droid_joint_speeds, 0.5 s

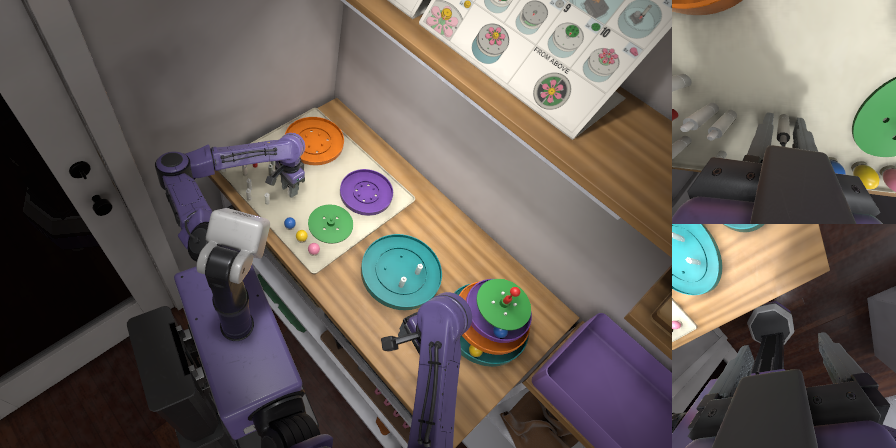R joints 152 52 67 109 2 -132 104, 370 -206 366, 0 0 -100, 0 -100 0, 94. L joints 127 103 49 109 -65 -107 58, 381 512 30, 0 0 -100, 26 -97 0, 31. Torso joints 742. Base. Camera 5 -383 1367, 29 45 -84, 90 -43 8

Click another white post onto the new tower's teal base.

[0.00, 0.00, 0.00, 0.00, 0.00, 0.00, 0.00, 0.00, 0.00, 0.00, 0.04, 0.01, 0.04, -0.06, 0.03, 1.00, 0.000, 0.000, 0.000, 0.000]
